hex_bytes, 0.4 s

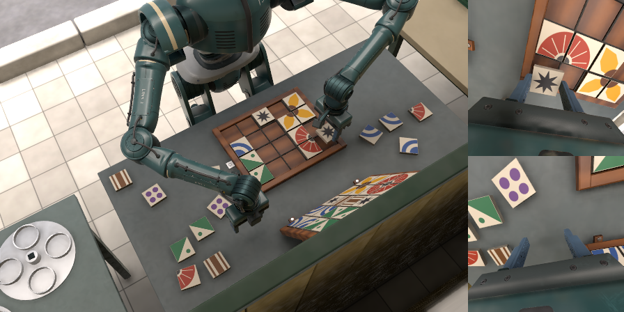R -1 1166 456, 0 100 1, 84 -1 53, 70. L 258 1159 754, 1 100 0, -58 1 82, 55. Base. Camera 1220, -3 87 50, 100 3 0

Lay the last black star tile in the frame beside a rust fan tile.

6843B382D8017F17FE5CDC3280D80D8117F68A4922800800800
